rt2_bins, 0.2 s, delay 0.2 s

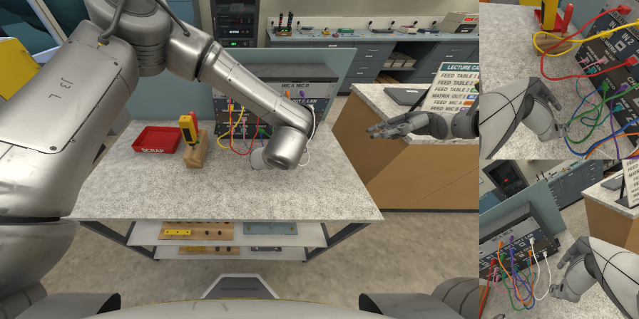R 515 -406 1110, 20 79 -58, 84 -45 -31, 22, tips 14 25 134, 16 79 136, 7 47 80, -11 43 72. L 525 -116 988, 52 -54 -66, -23 -84 50, 18, tips 15 -27 134, 17 -75 135, 7 -47 80, -11 -43 71. Base. Head 0 48. Camera 133 -3 1412, 67 0 -74, 0 -100 0

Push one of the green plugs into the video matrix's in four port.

0 128 128 128 128 128 128 201 128 128 128 128 128 128 128 128 128 128 128 128 135 121 119 128 128 128 210 128 128 128 128 128 128 128 128 128 128 128 128 128 128 128 128 128
